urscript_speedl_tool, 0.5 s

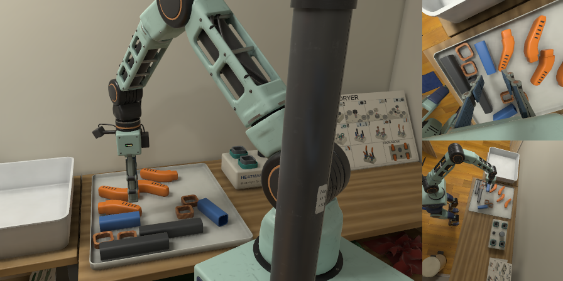R -211 492 909, 0 100 1, -18 -1 98, 52. Base. Camera 608, 0 35 94, 100 -1 0

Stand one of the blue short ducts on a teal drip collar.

speedl(in_tool([0.072, -0.021, 0.069, 0.03, -0.01, -0.18]), a=5)
rq_move(159)
set_base([0.000, 0.000, 0.000])
